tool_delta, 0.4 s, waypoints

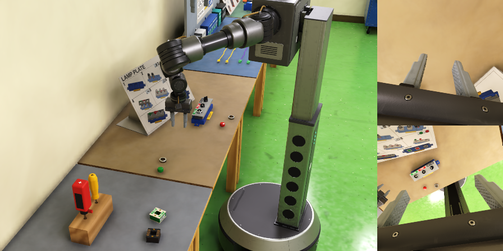R 50 665 2183, 0 100 0, 53 0 85, 110. L -47 1067 1768, 1 100 0, -98 1 21, 44. Base. Camera 1166, 0 52 85, 100 0 0

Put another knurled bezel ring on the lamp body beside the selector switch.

R499499500500500500500 L615529516499500427500 B500500500
